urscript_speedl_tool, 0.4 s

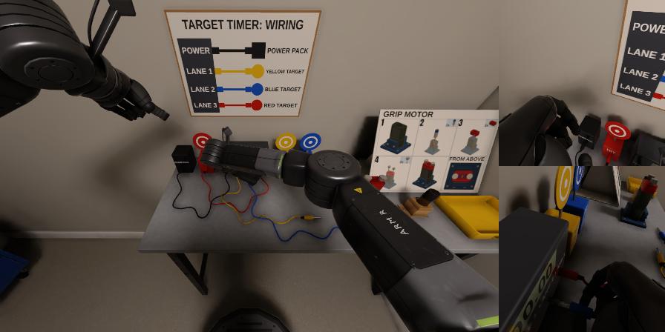R 5 473 462, -1 91 41, 100 5 -8, 2, tips 18 34 106, 19 58 108, 6 45 64, -10 43 56, -22 41 52. L -205 173 373, 40 83 40, 71 0 -71, 14, tips 17 -26 106, 17 -68 108, 7 -44 74, -10 -40 66, -21 -39 59. Base. Head 0 38. Camera 504, 0 67 74, 100 0 0

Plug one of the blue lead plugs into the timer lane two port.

speedl(in_tool([0.018, -0.002, 0.008, 0.00, 0.00, 0.00]), a=5) # right
rq_move(255) # right
set_thumb([0.000, 0.000, 0.000]) # right
set_index([0.000, 0.000, 0.000]) # right
set_middle([0.000, 0.000, 0.000]) # right
set_ring([0.000, 0.000, 0.000]) # right
set_little([0.000, 0.000, 0.000]) # right
speedl(in_tool([0.000, 0.000, 0.000, 0.00, 0.00, 0.00]), a=5) # left
rq_move(217) # left
set_thumb([0.000, 0.000, 0.000]) # left
set_index([0.000, 0.000, 0.000]) # left
set_middle([0.000, 0.000, 0.000]) # left
set_ring([0.000, 0.000, 0.000]) # left
set_little([0.000, 0.000, 0.000]) # left
set_base([0.000, 0.000, 0.000])
set_head([0.00, 0.00])
